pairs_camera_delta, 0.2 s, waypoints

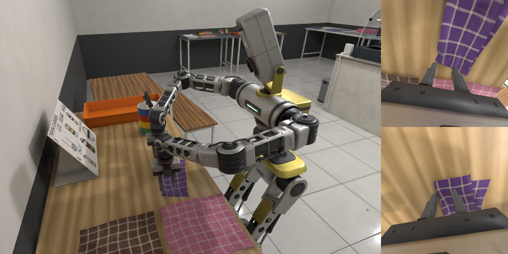R -156 139 1222, 0 88 47, 97 -13 23, 35. L -99 244 1028, 0 88 47, 97 -12 22, 38. Base. Camera 760, 0 -88 -48

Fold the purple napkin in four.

R: position x=+29 y=-2 z=+5 rotation rx=+0.0 ry=+2.2 rz=+1.2 | L: position x=+19 y=+2 z=-2 rotation rx=+0.0 ry=+2.6 rz=+1.4 | base forward=+0 left=+0 turn_left=+0.0
